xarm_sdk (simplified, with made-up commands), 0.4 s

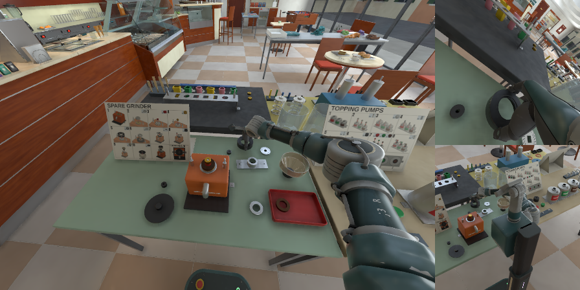R 725 -91 54, -1 0 -100, 100 1 -1, 84, tips 15 0 125, 24 100 126, 6 98 125, -10 43 56, -22 42 51. Base. Head 6 46. Camera 136 5 632, 69 7 -72, 10 -99 0
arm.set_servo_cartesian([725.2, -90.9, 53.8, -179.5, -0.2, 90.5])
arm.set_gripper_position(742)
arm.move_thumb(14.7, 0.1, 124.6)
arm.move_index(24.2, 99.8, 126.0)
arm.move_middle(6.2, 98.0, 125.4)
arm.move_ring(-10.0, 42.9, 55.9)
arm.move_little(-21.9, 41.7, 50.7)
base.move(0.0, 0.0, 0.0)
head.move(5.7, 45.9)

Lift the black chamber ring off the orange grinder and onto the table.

arm.set_servo_cartesian([726.3, -89.9, 27.6, -179.9, -0.2, 90.5])
arm.set_gripper_position(609)
arm.move_thumb(15.4, 22.4, 124.6)
arm.move_index(22.2, 89.8, 128.0)
arm.move_middle(6.4, 87.4, 125.4)
arm.move_ring(-10.2, 43.1, 55.8)
arm.move_little(-21.1, 40.9, 51.4)
